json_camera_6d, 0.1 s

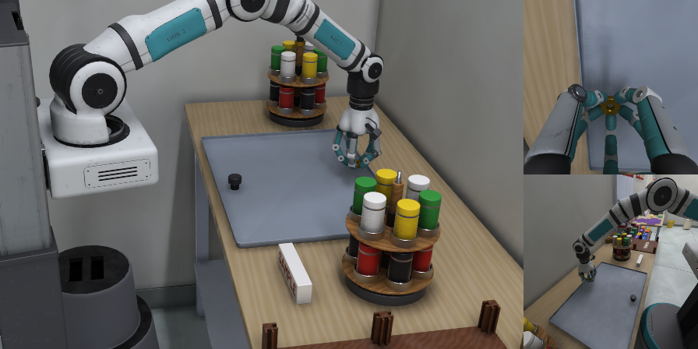R 237 -34 1861, -3 89 46, -78 -30 54, 26, tips 0 -21 145, 20 -6 145, 12 16 144, -12 17 144, -20 -7 145. Base. Camera 873, 3 -89 -46
{"arm": {"position": [0.237, -0.034, 1.861], "rotation": [-0.619, 0.345, -0.705, -0.785, -0.305, 0.540], "gripper": 0.026, "thumb": [0.000, -0.021, 0.145], "index": [0.020, -0.006, 0.145], "middle": [0.012, 0.016, 0.144], "ring": [-0.012, 0.017, 0.144], "little": [-0.020, -0.007, 0.145]}, "base": [0.000, 0.000, 0.000]}

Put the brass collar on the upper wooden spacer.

{"arm": {"position": [0.240, -0.045, 1.810], "rotation": [-0.618, 0.343, -0.707, -0.785, -0.305, 0.539], "gripper": 0.011, "thumb": [0.000, -0.010, 0.139], "index": [0.003, -0.001, 0.136], "middle": [0.003, 0.004, 0.136], "ring": [-0.003, 0.004, 0.136], "little": [-0.004, -0.002, 0.136]}, "base": [0.000, 0.000, 0.000]}
